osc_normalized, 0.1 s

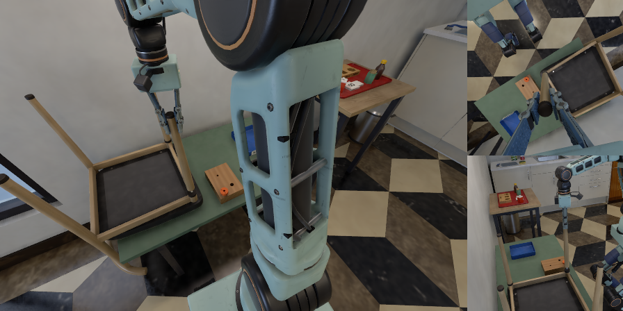R 477 78 446, -1 0 -100, 21 98 -1, 22. Base. Camera -6 102 794, 63 -28 -72, -41 -91 0

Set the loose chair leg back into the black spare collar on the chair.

[0.000, -0.001, -0.013, 0.000, 0.000, 0.000, 0.79, 0.000, 0.000, 0.000]
